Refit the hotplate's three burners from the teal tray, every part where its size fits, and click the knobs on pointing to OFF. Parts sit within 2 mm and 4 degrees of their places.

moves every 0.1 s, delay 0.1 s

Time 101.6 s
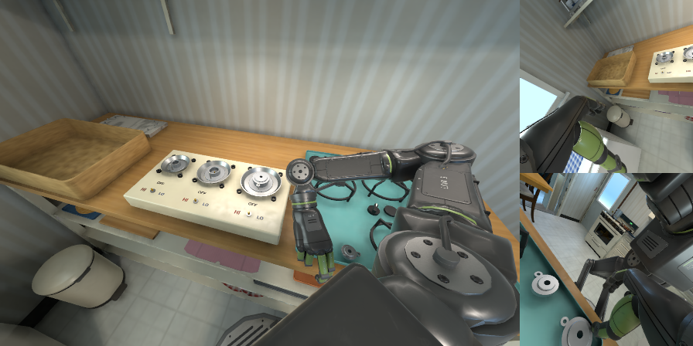C543 R534614293504597476514475404063t515508624i524587625m506586625r490540566l478539559e597561321 L380519241500600501551501414096t515512623i521394624m504394625r487393622l472396602e402514158 E468543

Rt501498500
R500501501
hold
Rt501498500
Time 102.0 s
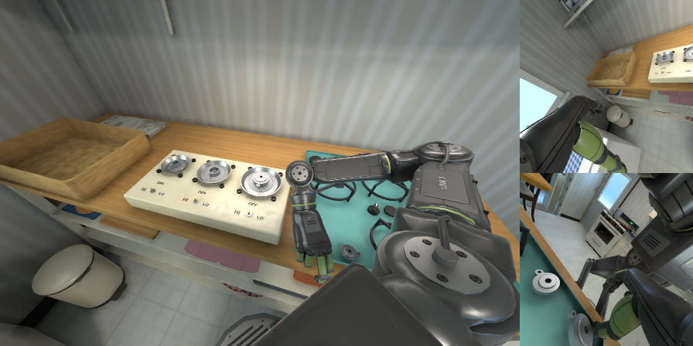C543 R534616293504597476515476404063t514508624i524587625m506586625r490540566l478539559e597562321 L380519241500600501551501414096t515512623i521394624m504394625r487393622l472396602e402514158 E468543

Rt501498500
R501500501
R502500504t501498500
R504500507t501498500
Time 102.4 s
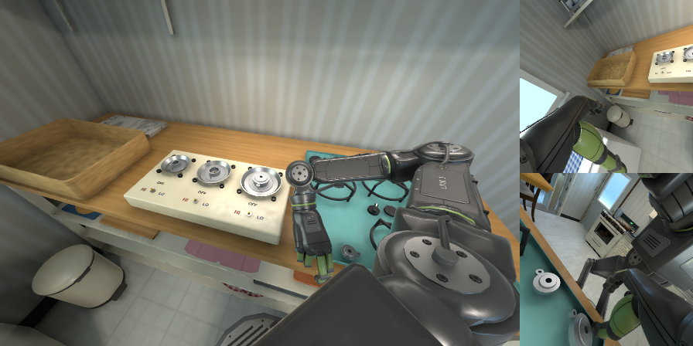C543 R535616293504597476515476404064t515508624i524587625m506586625r490540566l478539559e597562321 L380519241500600501551501414096t515512623i521394624m504394625r487393622l472396602e402514158 E468543

R507499512
R509499515
R508500513
R505500509
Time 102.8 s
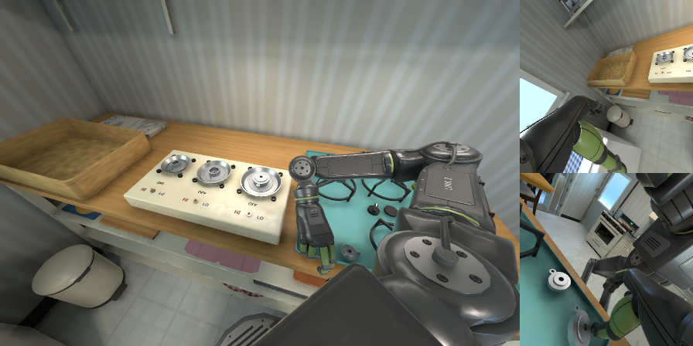C543 R538615298503597476514475404065t515507624i524587625m506586625r490540566l478539559e599561320 L380519241500600501551501414096t515512623i521394624m504394625r487393622l472396602e402514158 E468543

R502498505
R500495501
R499489499
R499485499t500501500
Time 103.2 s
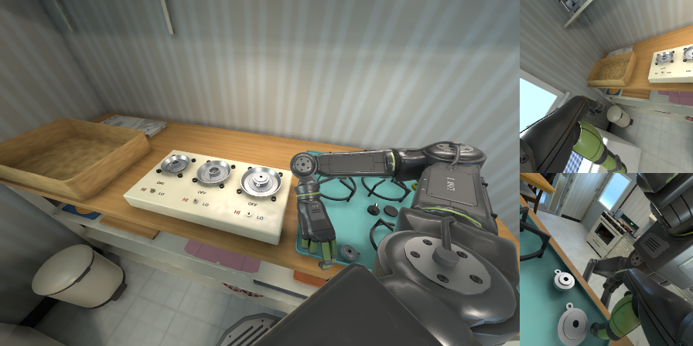C543 R538614300503597476515475404065t516506624i524587625m506586625r490540566l478539559e600560319 L380519241500600501551501414096t515512623i521394624m504394625r487393622l472396602e402514158 E468543

R500490499
R500496499
hold
hold
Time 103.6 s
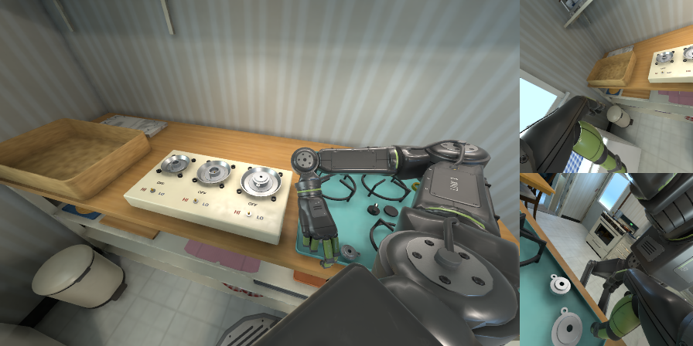C543 R538611299504597476515476404065t516507624i524587625m506586625r490540566l478539559e600559319 L380519241500600501551501414096t515512623i521394624m504394625r487393622l472396602e401514158 E468543

R500495503501500500500t499501500i500499500m500499500
R501489506504500500500
R503487515509500501500
R506490524513500502500
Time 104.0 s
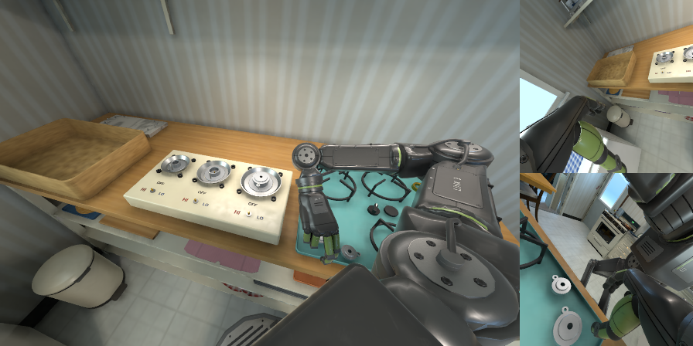C543 R539608301503598480515480403063t515507624i524586625m506586625r490540566l478539559e600559318 L380519241500600501551501414096t515512623i521394624m504394625r487393622l472396602e402514158 E468543

R506497527513500502500
R506504524511499502500
R503507515507499501500
R501507506504500500500
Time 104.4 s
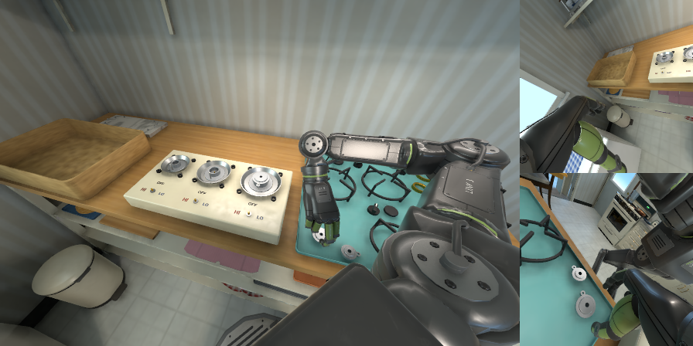C543 R541607313500600498515498401063t515507624i524586625m506586625r490540566l478539559e603557316 L380519241500600501551501414096t515512623i521394624m504394625r487393622l472396602e401514158 E468543

R500504502
R500501500
hold
hold
